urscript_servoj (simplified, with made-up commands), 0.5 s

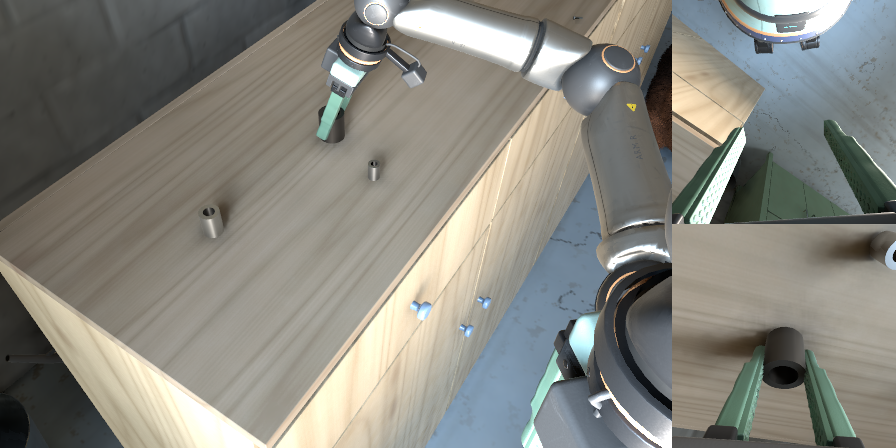R joints 41 111 -32 78 -81 84 -168, 308 -685 24, 28 -21 -94, 59 81 0, 34. L joints 153 -2 -96 56 150 -115 70, 283 -30 254, 0 0 -100, 0 100 0, 80. Torso joints 358. Camera 417 49 596, -10 -67 -73, -98 18 -3
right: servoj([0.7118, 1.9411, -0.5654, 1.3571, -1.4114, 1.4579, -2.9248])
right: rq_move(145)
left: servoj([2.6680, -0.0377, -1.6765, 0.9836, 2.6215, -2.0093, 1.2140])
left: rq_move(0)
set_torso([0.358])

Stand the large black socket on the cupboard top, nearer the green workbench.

right: servoj([0.6453, 1.9349, -0.4394, 1.3083, -1.4198, 1.5249, -2.9397])
right: rq_move(254)
